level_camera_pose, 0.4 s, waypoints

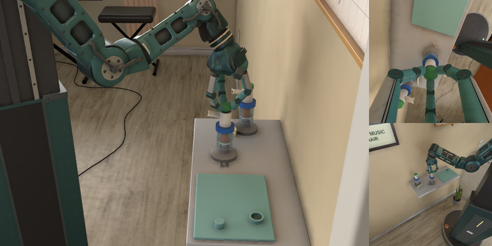R 101 555 1079, 1 100 0, -95 1 30, 24, tips 0 -20 151, 18 10 151, -17 10 151. Base. Camera 702, 0 49 87, 100 1 0
R525639520501600500405501530024t500500500i500500500m500500500 B500500500

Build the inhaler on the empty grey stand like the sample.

R525643520501600500405501530009t500527484i467479475m534481475
